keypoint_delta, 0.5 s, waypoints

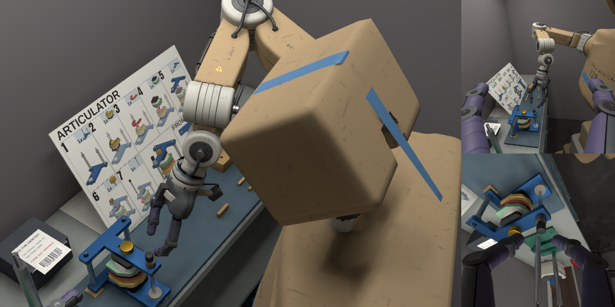R -136 866 688, -41 90 -17, 35 -2 -94, 36, tips 0 -27 146, 0 26 147. L -243 562 393, 44 7 90, 90 2 -44, 126, tips 0 75 146, 0 -74 147. Base. Camera 1065, 0 68 73, 100 -1 0

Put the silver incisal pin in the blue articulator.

R526466571506505521517505492t500492500i500508500 L500500501500500500500500500
